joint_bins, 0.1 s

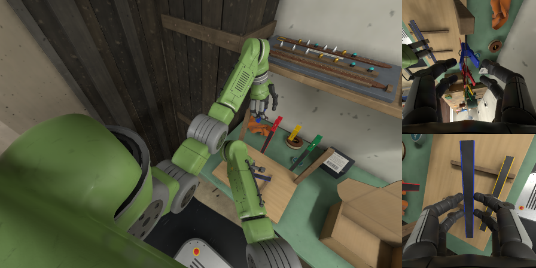R joints -47 0 65 33 116 115 -6, 502 80 102, 35 -26 -90, -92 -25 -29, 17, tips 18 -17 147, 18 16 146, -18 16 147, -18 -17 147. L joints 4 35 55 32 146 148 -59, 667 137 333, 15 -38 -91, 98 -8 19, 46, tips 19 31 147, 18 -31 147, -18 -30 147, -18 31 147. Torso joints 745. Base. Camera 103 42 788, 51 40 -76, 61 -79 -1

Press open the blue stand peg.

127 128 128 127 126 128 128 3 128 128 128 128 128 128 128 128 128 128 128 128 128 128 128 128 128 128 128 85 128 125 128 128 130 128 128 130 128 128 126 128 128 128 128 128
